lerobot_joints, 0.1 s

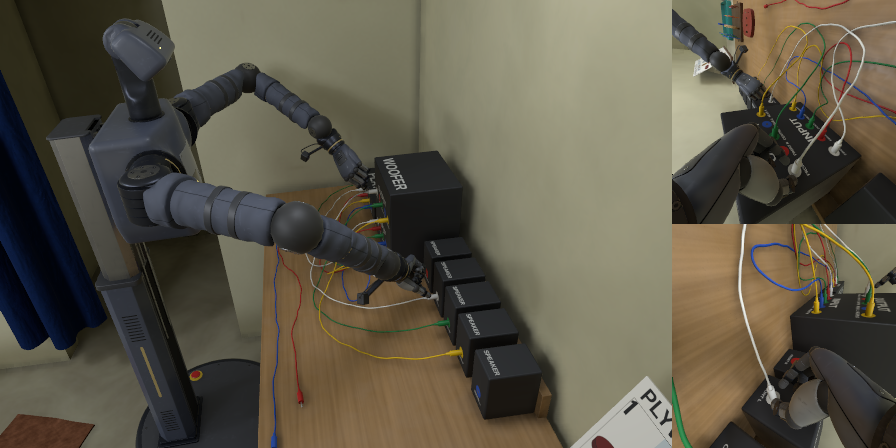R joints 90 35 -134 79 22 2 7, 658 -191 69, 70 -11 -70, -5 98 -20, 7, tips 15 31 124, 15 62 125, 6 44 74, -10 40 66, -21 39 60. L joints 99 55 -119 106 79 -22 -55, 591 197 199, 70 9 -71, 7 98 20, 7, tips 15 -30 124, 16 -61 125, 6 -43 74, -10 -40 66, -21 -40 59. Torso joints 723. Base. Camera 335 -1157 915, 10 84 -53, 98 -16 -7
{"right_j1.pos": 89.6, "right_j2.pos": 35.0, "right_j3.pos": -133.9, "right_j4.pos": 79.2, "right_j5.pos": 21.6, "right_j6.pos": 2.3, "right_j7.pos": 7.3, "right_grip.pos": 7, "right_thumb_x.pos": 15.3, "right_thumb_y.pos": 30.8, "right_thumb_z.pos": 124.1, "right_index_x.pos": 15.4, "right_index_y.pos": 62.3, "right_index_z.pos": 125.2, "right_middle_x.pos": 6.1, "right_middle_y.pos": 43.5, "right_middle_z.pos": 73.9, "right_ring_x.pos": -9.6, "right_ring_y.pos": 40.1, "right_ring_z.pos": 66.3, "right_little_x.pos": -20.9, "right_little_y.pos": 39.0, "right_little_z.pos": 59.8, "left_j1.pos": 99.4, "left_j2.pos": 55.0, "left_j3.pos": -119.2, "left_j4.pos": 106.4, "left_j5.pos": 78.9, "left_j6.pos": -21.7, "left_j7.pos": -55.1, "left_grip.pos": 8, "left_thumb_x.pos": 15.2, "left_thumb_y.pos": -29.9, "left_thumb_z.pos": 124.1, "left_index_x.pos": 15.7, "left_index_y.pos": -61.3, "left_index_z.pos": 125.3, "left_middle_x.pos": 6.5, "left_middle_y.pos": -43.5, "left_middle_z.pos": 73.9, "left_ring_x.pos": -10.1, "left_ring_y.pos": -39.9, "left_ring_z.pos": 66.3, "left_little_x.pos": -21.1, "left_little_y.pos": -39.6, "left_little_z.pos": 59.2, "t1.pos": 722.7, "forward.pos": 0.0, "left.pos": 0.0, "turn_left.pos": 0.0}

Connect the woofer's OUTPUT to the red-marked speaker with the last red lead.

{"right_j1.pos": 84.8, "right_j2.pos": 43.9, "right_j3.pos": -123.9, "right_j4.pos": 89.9, "right_j5.pos": 25.0, "right_j6.pos": -9.8, "right_j7.pos": -1.5, "right_grip.pos": 6, "right_thumb_x.pos": 15.3, "right_thumb_y.pos": 29.8, "right_thumb_z.pos": 124.2, "right_index_x.pos": 15.4, "right_index_y.pos": 62.3, "right_index_z.pos": 126.2, "right_middle_x.pos": 5.7, "right_middle_y.pos": 43.9, "right_middle_z.pos": 73.6, "right_ring_x.pos": -10.6, "right_ring_y.pos": 40.0, "right_ring_z.pos": 66.3, "right_little_x.pos": -20.9, "right_little_y.pos": 38.9, "right_little_z.pos": 58.8, "left_j1.pos": 97.5, "left_j2.pos": 60.6, "left_j3.pos": -116.3, "left_j4.pos": 114.2, "left_j5.pos": 61.3, "left_j6.pos": -25.6, "left_j7.pos": -36.7, "left_grip.pos": 0, "left_thumb_x.pos": 16.2, "left_thumb_y.pos": -42.9, "left_thumb_z.pos": 121.1, "left_index_x.pos": 17.7, "left_index_y.pos": -48.3, "left_index_z.pos": 121.3, "left_middle_x.pos": 6.5, "left_middle_y.pos": -43.5, "left_middle_z.pos": 71.9, "left_ring_x.pos": -10.1, "left_ring_y.pos": -39.9, "left_ring_z.pos": 63.3, "left_little_x.pos": -21.1, "left_little_y.pos": -39.5, "left_little_z.pos": 57.2, "t1.pos": 728.1, "forward.pos": 0.0, "left.pos": 0.0, "turn_left.pos": 0.0}
